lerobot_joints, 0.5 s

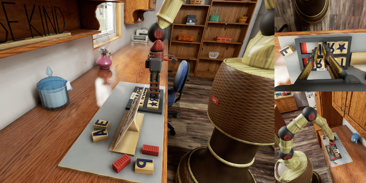R joints 2 23 32 102 2 26 10, 517 -14 52, -5 1 -100, 24 97 0, 17. Torso joints 228. Camera 657 652 396, -7 -89 -45, -100 6 4
{"j1.pos": 2.2, "j2.pos": 23.1, "j3.pos": 31.8, "j4.pos": 101.6, "j5.pos": 1.7, "j6.pos": 26.0, "j7.pos": 10.0, "grip.pos": 13, "t1.pos": 228.1}

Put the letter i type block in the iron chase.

{"j1.pos": 1.8, "j2.pos": 22.0, "j3.pos": 33.1, "j4.pos": 103.2, "j5.pos": 0.6, "j6.pos": 21.7, "j7.pos": 11.3, "grip.pos": 6, "t1.pos": 228.1}
